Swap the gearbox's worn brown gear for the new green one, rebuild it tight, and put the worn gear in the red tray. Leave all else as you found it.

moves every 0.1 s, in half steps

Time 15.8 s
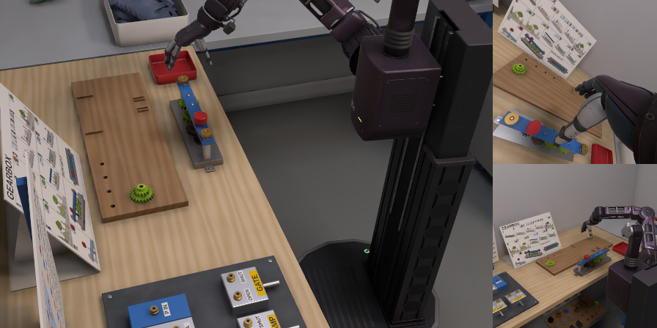C540 R468719600500600500401500485080t513490603i518589604m503590605r489590602l476588586e527675662

R502498499
hold
Ri501500500r500491501l500498501
R503500496m501500500r500464495l502480506
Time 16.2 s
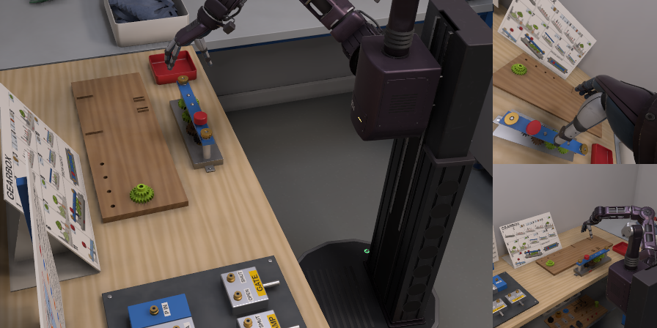C540 R468718600500600500401500485080t513490603i518589604m503590605r489585603l476586587e527675662

Ri502500500m502500500r502446473l505455497
Rr502456456l506448473
Rl504466460
hold
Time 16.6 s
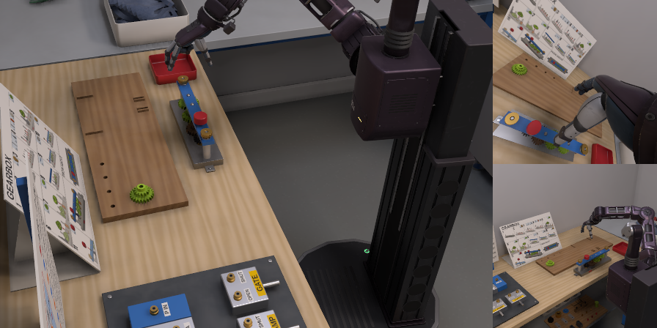C540 R468719600500600500401500485080t513490603i520589604m505590605r491533561l482531558e527675662

Rl500500488
Rr500500498l501500497
R502494499r500500498l501500498
R502482499e500484500
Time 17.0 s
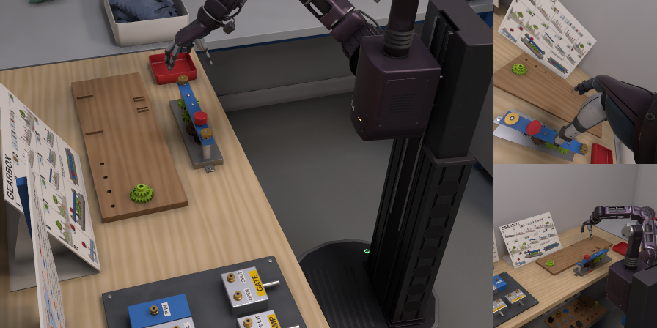C540 R468718600500600500401500485080t513489603i520589604m505590605r491533558l483532551e527675662

R501466497r500500498e500466500
R503452496e500454500
R503444496l500501499e502452499
R502448499e503454501
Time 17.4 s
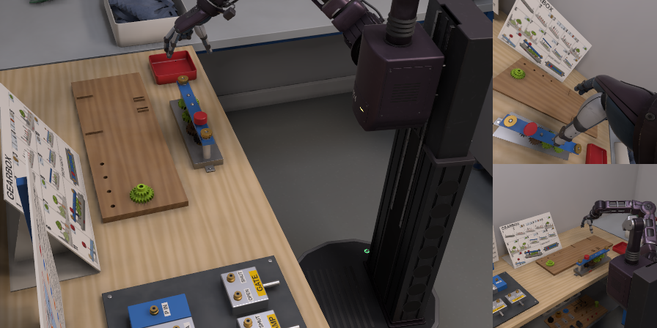C540 R468708600500600500401500485080t513489603i520589604m505590605r491533557l482533550e527667662

R502452499r500501499e501456502
R502456499e499458503
R503456496e498458501
R503456496e500456500
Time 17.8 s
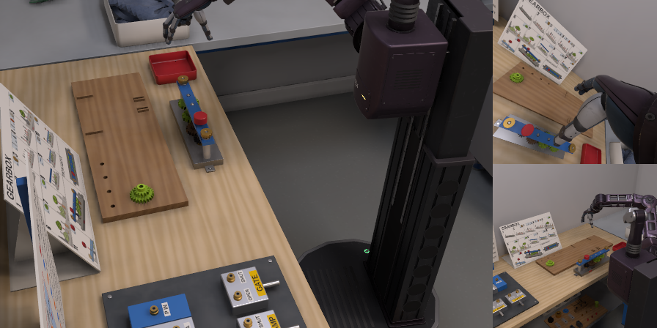C540 R468699600500600500401500485080t513489603i520589604m505590605r492534556l482533550e527658662

R503460496e500458500
R502468499e499462503
Re499476503
hold
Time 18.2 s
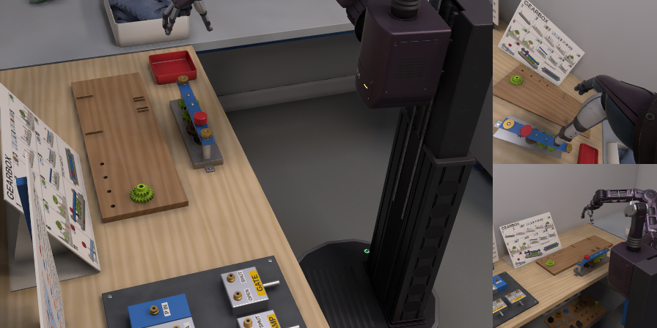C540 R468694600500600500401500485080t513489603i520589604m505590605r492534556l482533550e527650662

hold
hold
R503496496
hold
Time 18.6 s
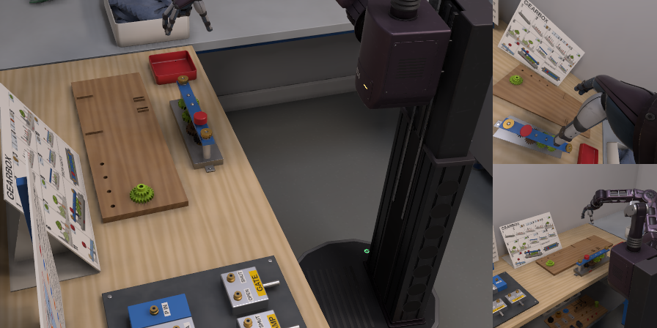C540 R468694600500600500401500485080t513489603i520589604m505590605r492534556l482533550e527650662

B503500497
B514498485
B530495470
B541493458
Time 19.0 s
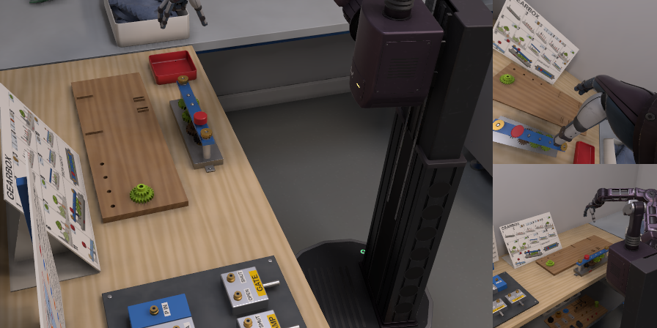C540 R463693608499600500400499490080t513489603i520589604m505590605r492534556l482533550e524650665

B544493455
B538494461
B525496475
hold
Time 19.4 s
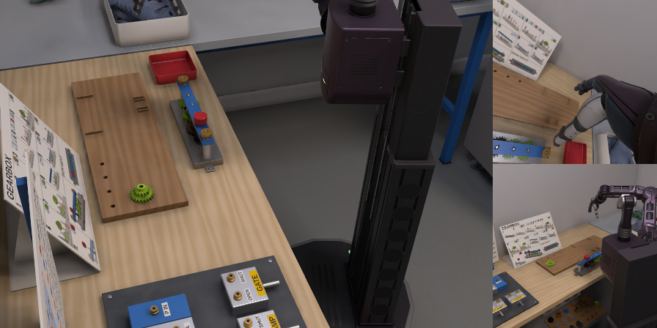C540 R448694622501600500400501500080t513489603i520589604m505590605r492534556l482533550e517650674

hold
hold
hold
hold
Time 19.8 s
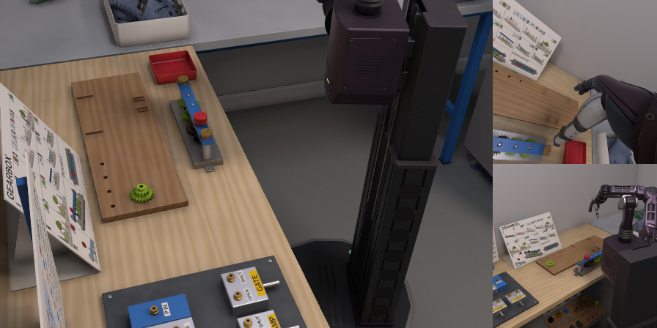C540 R450693621500600500400500500080t513489603i520589604m505590605r492534556l482533550e517650674

hold
hold
hold
hold
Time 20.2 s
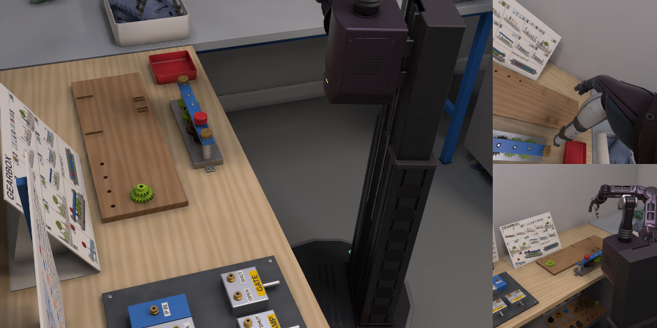C540 R450694621500600500400500500080t513489603i520589604m505590605r492534556l482533550e517650674

hold
R514516487500496500500t500504501i500495501m500495500
R526534475500490500500t500512501i500485501m500488500
R537556465500488500500t500511501m500488500
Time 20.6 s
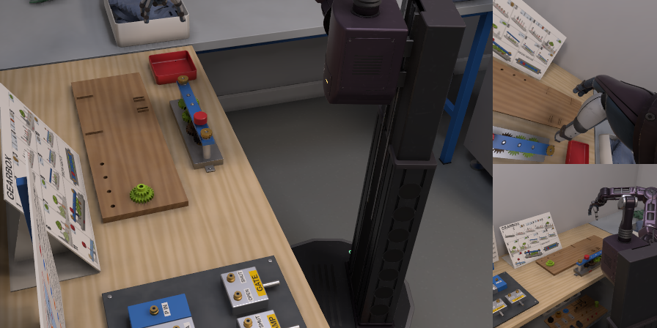C540 R453698618500600500400500495071t513497605i520579606m505582605r492534556l482533550e517651675

R542574458500488500500t500512500i500490500m500488500
R546584456500490500500t500515501i500495501r500500499
R546588456500488500500t500504500i500499500m500496500
R544588457500488500500t501518499i500491500m500491499e474520483
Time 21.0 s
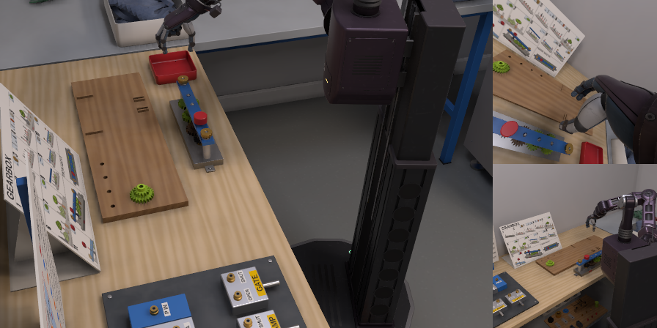C540 R462716610500600500401500487051t513509605i520572606m505573605r492534555l482533550e513655674

R542588458500488500500t500496499i500501499m501500500e470522479
R541588461500488500500m500502500
R540592463500488500500
R537592465500488500500
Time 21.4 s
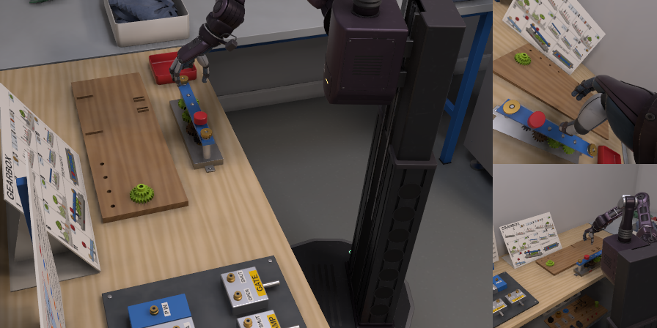C540 R470735603500600500402500479054t513506604i520573605m505573605r492534555l482533550e506661669

R531590468500488500500t500499500
R524580476500488500500
R517562485499490498500e479542488
R510536493e489522494
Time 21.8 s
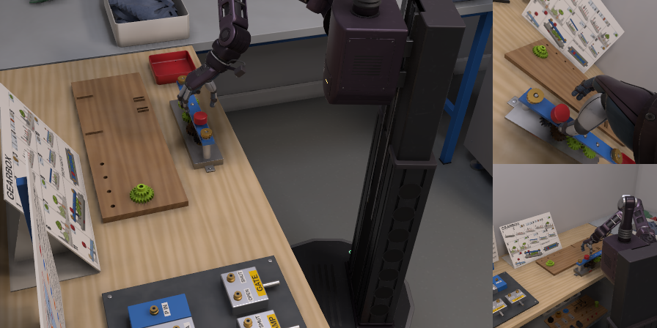C540 R474750598501600500404501472055t513506604i520573605m505573605r492534555l482533550e499672665

R503512496498498501500
hold
hold
R502498499
R502510499t500506500i500494500m500495500
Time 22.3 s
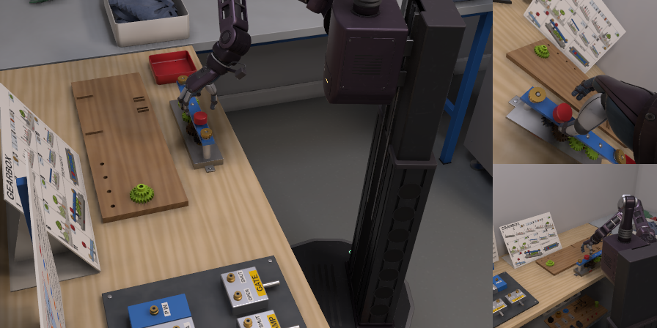C540 R474750598500600499404500471054t513506604i520573605m505573605r492534555l482533550e498673665

R504532498503500501500
R504542498m500495500
R503532496t500504500i500495500m500495500
R501516497t500504500i500495500m500495500
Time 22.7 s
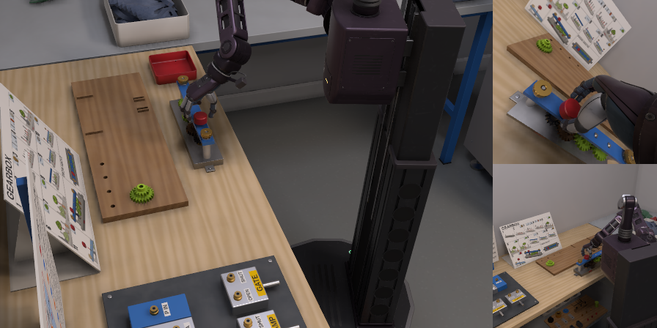C540 R474757598500600501404500471041t513512604i520566605m505566605r492534555l482533550e496678664

Rt500504500i500495500m500495500
Rt500504500i500495500m500495500
R502500499t500504500i500495500m500495500
Rt500504500i500496500m500495500
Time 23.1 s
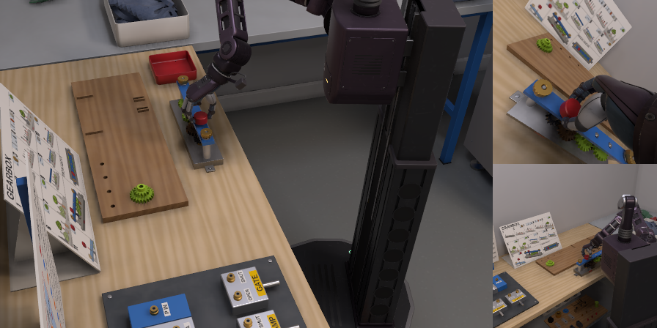C540 R474758598500600501404500471032t513516604i520560605m505561605r492534555l482533550e496679663

Rt500499500i500501500m500495500
Rt500508499i500496500m500496499
Rt502526492i499487496m500489495r500500498l500500499
Rt503534488i498483495m500485493l500500498
Rt503532488r500500497
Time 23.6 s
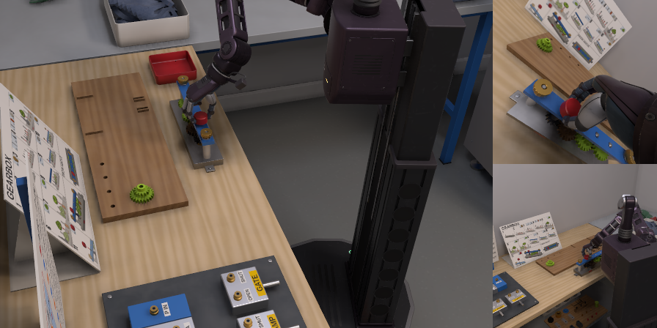C540 R474758599500600501404500471027t513518604i521559605m505559605r492534553l482533548e496679664

R503496496t503533488i497483495m499484494l501500498
R501492497t503533487r500500498l501500498
R501488497t504534486m499483493r500500498
R502482499t504535485i498482494r500500498l500500498
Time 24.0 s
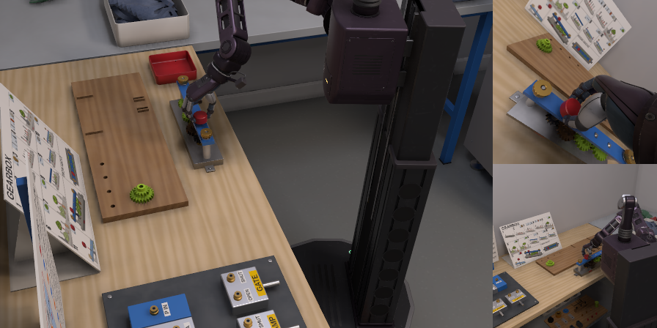C540 R474757598500600501404500471027t513519604i520559605m504559605r492533551l483533546e496678664

R504476498t504536484i498480493m501481492r500500498l500500498
R504470498t504538482i497478492m501480491r500500498
R503476496r500501498l500501498
Rt505540480m499479490
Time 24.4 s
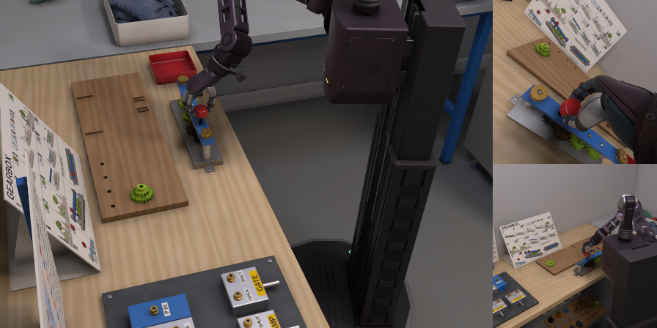C540 R474752598500600500404500471027t513519604i520559605m506559605r492534549l482534544e498675664

Ri497478492
Rt505541479i497477492r500501499l500501499
Rt505539481i497479492m497480491
Rt504532488i497483495m497484494
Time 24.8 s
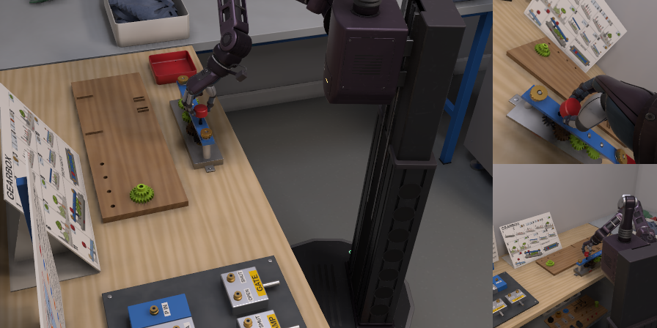C540 R474752598500600501404500471027t512519604i519559605m505559605r492535548l482535543e498674664

Rt505531488i498483495r499501499
hold
R503498496t504532487
hold
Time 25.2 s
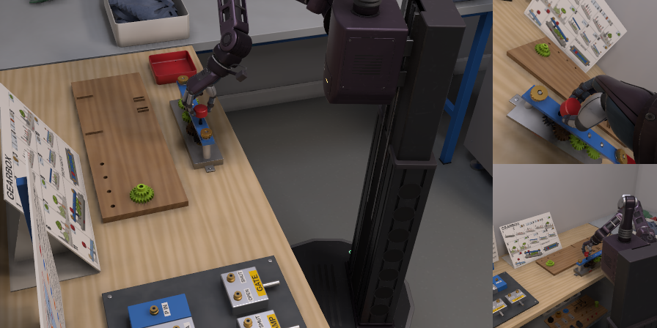C540 R474752598500600501404500471027t514519604i520559605m504559605r491536547l482535543e498674664

Rt503533486i498481494m501483493r500501500
Rt503534486
Rt503534485i497480493m500482492
R498498496t503533486i497481494m499483493
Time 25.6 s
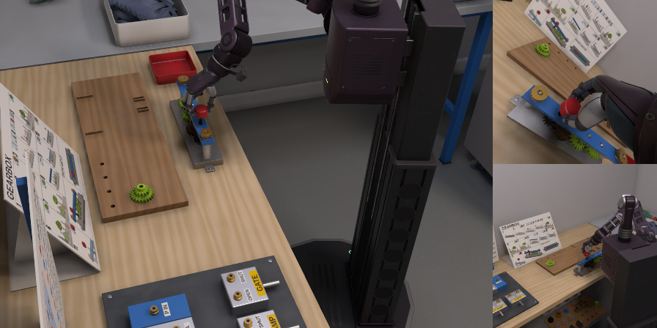C540 R474752598500600501404500471027t514519604i521559605m505559605r491536547l482535543e498674664

R482486491t502529489i497483495m499485494
R461478483t502526491i498485496m500486495
R435484471t501524492i497486496m500487495e493486470
R417502464t501523493m500488496e484500457
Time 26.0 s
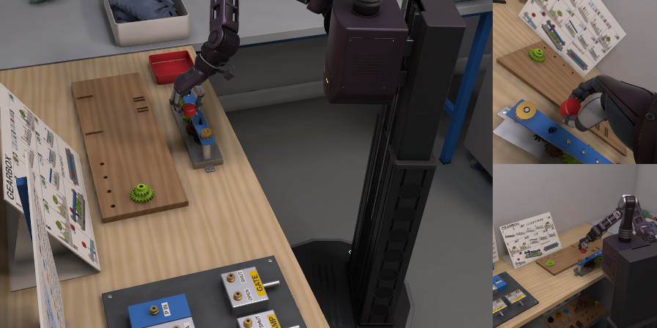C540 R465749594500600501404500471027t513519604i520559605m505559605r491536547l482535543e497672661

R416530462e476524449
R425558467i498487497
R444582475t501523493m501489496
R464594484t501522493i499488497
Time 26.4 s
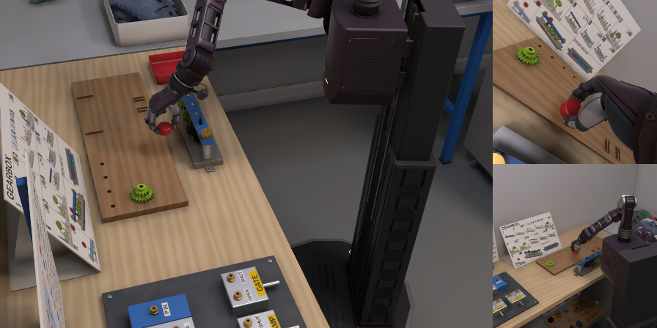C540 R450762588500600501404501471028t513518604i520559606m505559605r491536547l482535543e492680651

R483588492t501522494
R496576495
R501552497t502521494
R501528497
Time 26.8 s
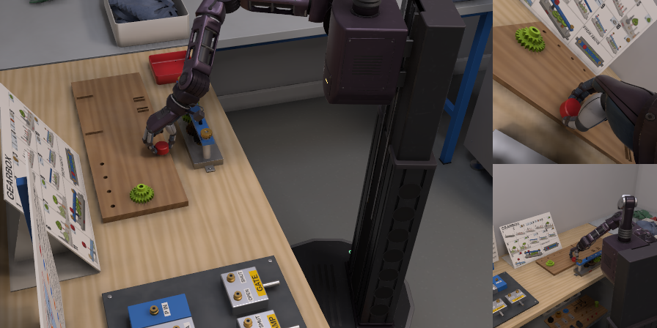C540 R448775588500600501404500471028t512518604i521558605m506559605r491536547l482535543e490693647

R502512499
R502508499
hold
Rt503521494i497489497m499490497
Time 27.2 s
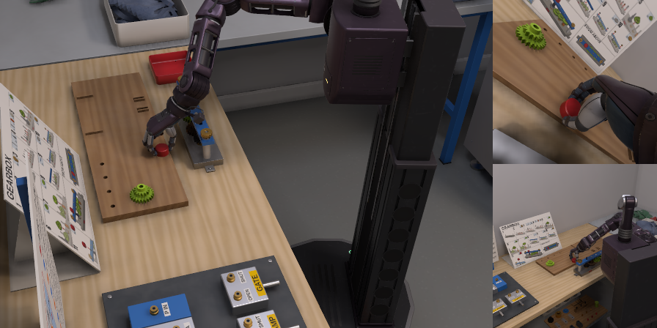C540 R448777588500600500404500471028t512518604i521558605m506559605r491536547l482535543e490694647

hold
hold
R504498498t501511498i499494499m500495499
Rt499500500i501500500m501500500
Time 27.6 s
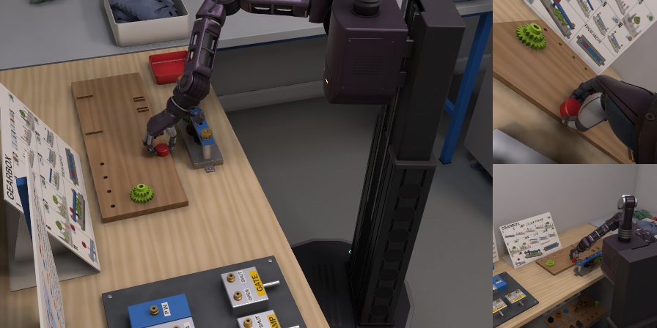C540 R449776588500600501404500471029t513518604i520559606m504559606r491536547l482535543e490694647

R502496499t499498500i501502500m501502500
R501492497t500496500i501504500m501504500
R501476497t500493500i500509500m500509500r500500501l500500501
R503458496i499507500r500500503l501498503
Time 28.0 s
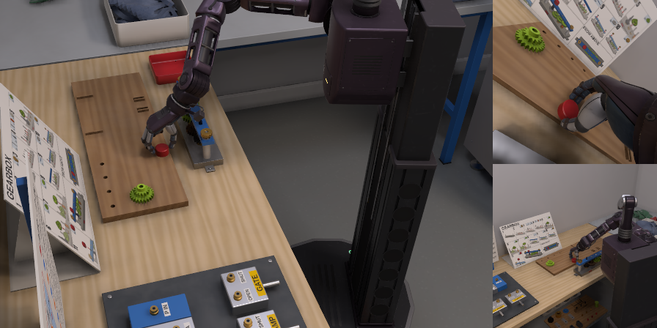C540 R448773588500600500404500471041t512512605i521566606m505565606r491536548l482535543e490693648

R508440498t500497500m500505500r500499503l500498504
R514430498r500498506l500499502
R529422495t500501500l501498503e511434508
R547424491r500500503l501499502
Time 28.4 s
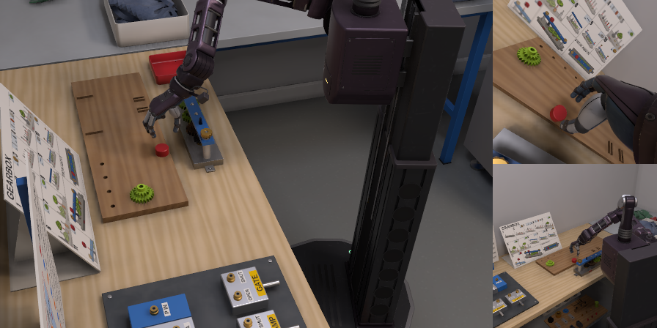C540 R452759587499600500404499471045t512510605i520568606m505568606r491534553l482532547e491682650

R567438488r500500502l501499502
R584454485l500500501
R592476485l500500501
R592492485
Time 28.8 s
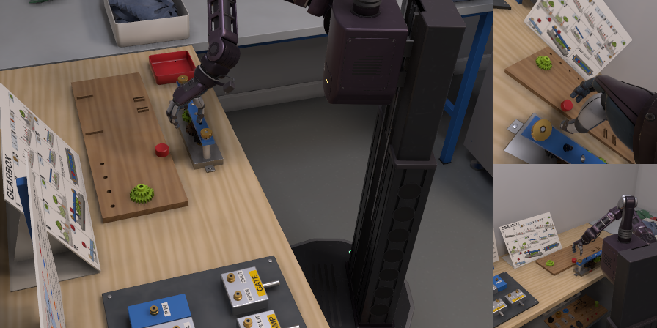C540 R469751585499600500404499471045t512511605i520568606m505568606r491534555l482532549e493674651

R576508488
R557516491l500501501
R532514494
hold
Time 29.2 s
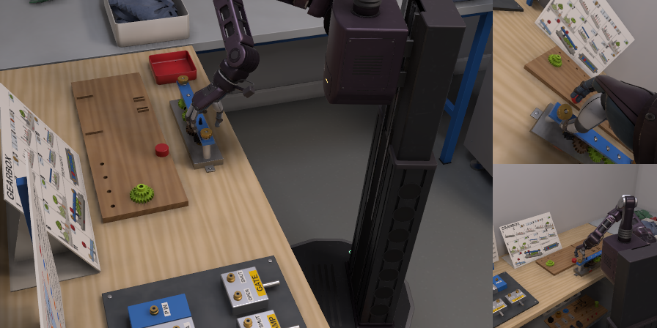C540 R479753584499600500404500471045t512511605i520568606m505568606r491534555l482533550e492676649

hold
hold
R502520499
R497538499499500498500
R481536502
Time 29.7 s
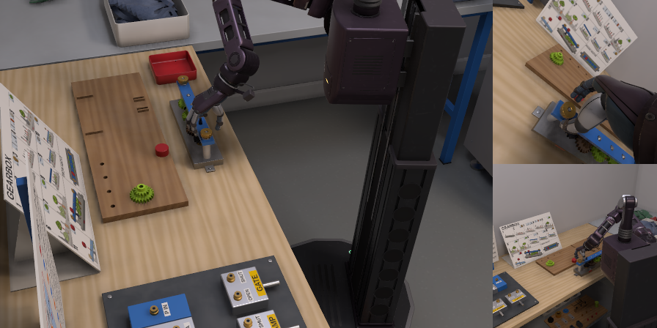C540 R479757584500600500404500471045t512511605i520568606m505568606r491534555l482533550e492679648

R465518505e500506504
R455506508
R453500500
R462500480t502506500
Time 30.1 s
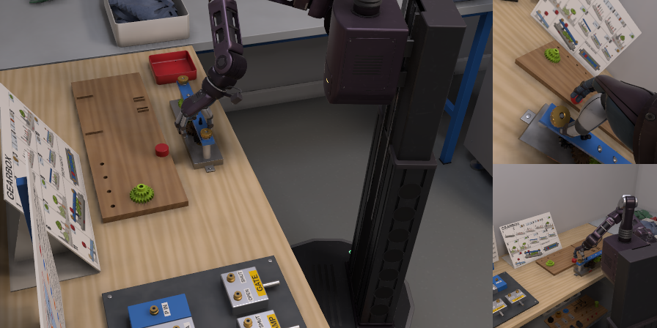C540 R471760585501600500404501471050t510505604i520568606m505568606r491534555l482533550e492680650

R476500458t504508500
R509498449t506507500e491522471
R542498458t508504500e492528479
R557500489
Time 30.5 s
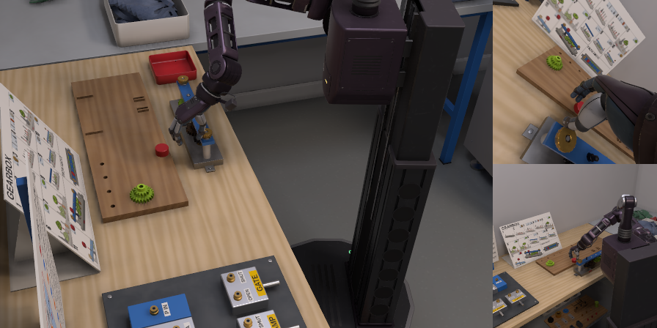C540 R470760577501600500404501471037t513519604i520568606m505568606r491534555l482533550e490683644

R550500521t503494501
R520500542t499495501
R489500543t497495501
R464500528t495498500
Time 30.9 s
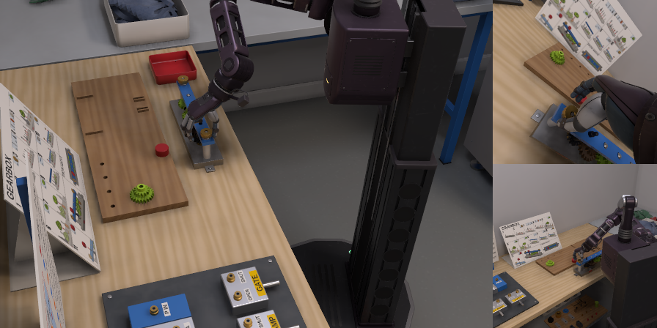C540 R475760583501600500404501471047t518508605i520568606m505568606r491534555l482533550e491683650

R451498510t493502500
R457498483t494508500
R471498458t498511500
R507498448t503510500
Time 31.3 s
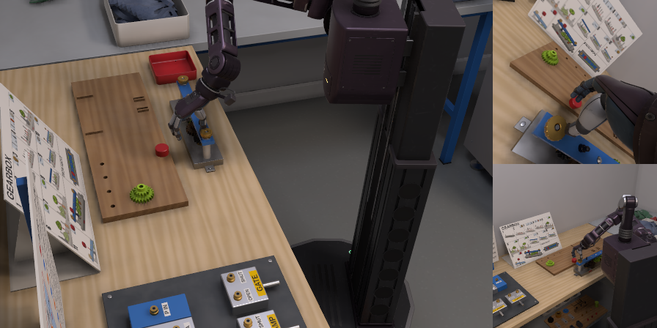C540 R467760583501600500404501471047t505509604i520568606m505568606r491534555l482533550e491683649

R540498454t507507500
R559500483t509500500
R552502517t508492501
R522502543t503489501
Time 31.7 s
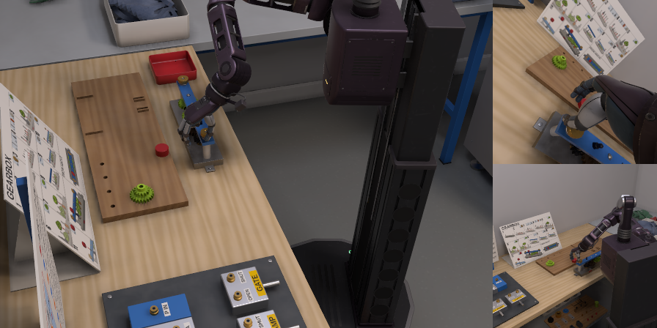C540 R475759578501600500404501471037t516518604i520568606m505568606r491534555l482533550e490684646

R489500547t500491501
R464500532t496494500
R451500512t493500500e503492507
R456500481t493506500
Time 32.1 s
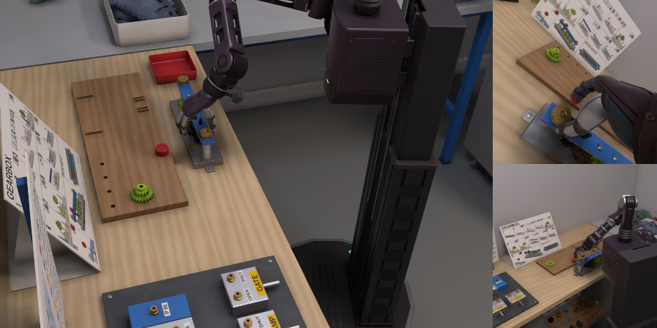C540 R471760586501600500404501471054t514501604i520568606m505568606r491534555l482533550e492683652

R471498456t497510500
R506498446t502511500
R540498453t508510501
R559500481t512502501
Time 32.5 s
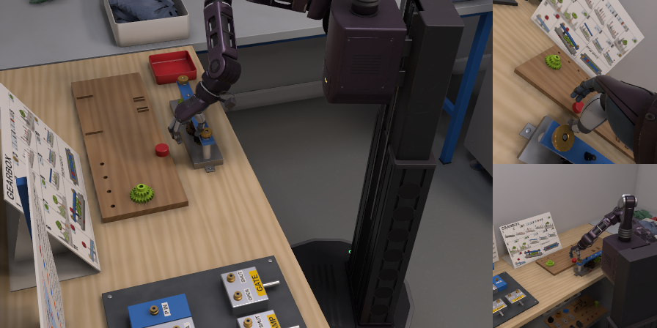C540 R469759578501600500404501471033t505522602i520568606m505568606r491534555l482533550e490683645

R555502514t511492502
R526502541t505487502
R491500546t501490501
R464500532t497493500
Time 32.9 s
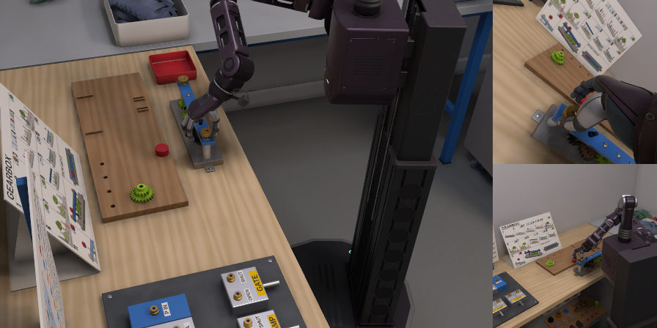C540 R476759583501600500404501471046t520509605i520568606m505568606r491534555l482533550e491683650

R450500510t494499500
R453498480t493505500
R471496456t496511500
R506498446t502512500
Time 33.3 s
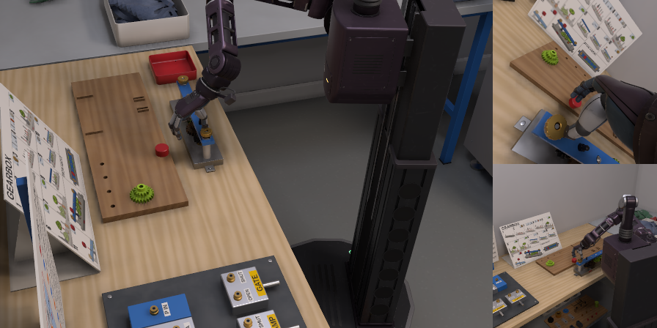C540 R467760583501600500404501471051t505504603i520568606m505568606r491534555l482533550e491683649

R540498453t509510501e494498459
R559500481t513502501
R555502514t512492502
R524502542t505488502
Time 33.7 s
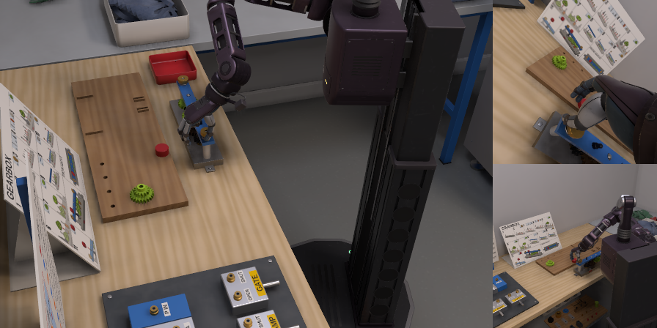C540 R475759579501600500404501471037t516518604i520568606m505568606r491534555l482533550e490683645

R490500544t501491501
R464500530t497494500
R451498508t494499500
R455496479t494505500
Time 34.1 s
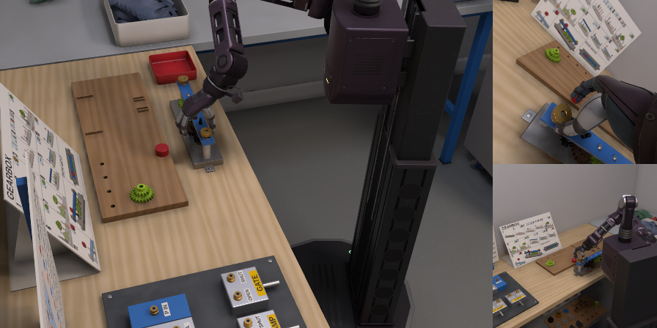C540 R471760586501600500404501471055t515500604i520568606m505568606r491534555l482533550e492682652

R471496456t497511500
R506498446t502513500
R540498453t509511501
R559500479t512503501
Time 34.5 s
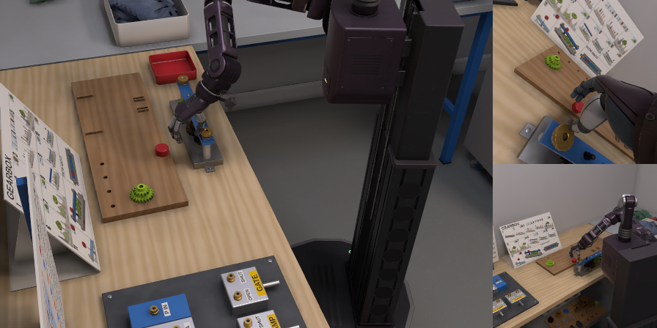C540 R469759578501600500404501471033t505522602i520568606m505568606r491534555l482533550e490682645

R557502513t512492502
R526502541t505488502
R491500546t501491501e509490538
R464500530t498494500
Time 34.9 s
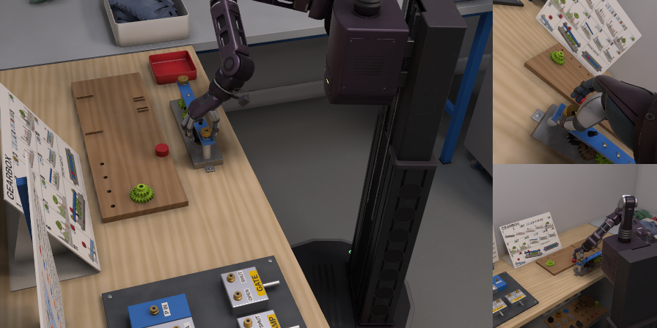C540 R476759584501600500404501471046t520510605i520568606m505568606r491534555l482533550e491682650

R451498508t495499500
R455498479t494504500
R471496456t497510500
R506498446t502513500
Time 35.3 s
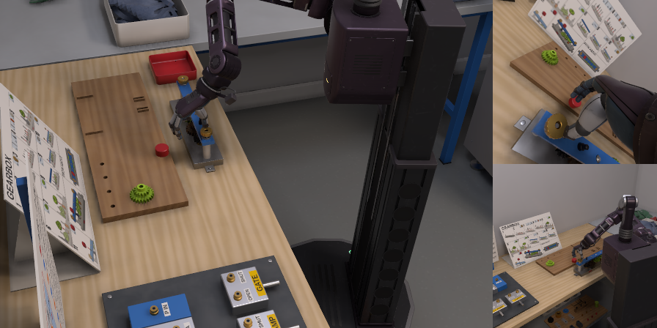C540 R468759583500600500404501471052t505503603i520568606m505568606r491534555l482533550e491682648

R539498451t509511501e492514468
R558500477t513504501
R556502511500500500500t514492502
R528504540t506487502
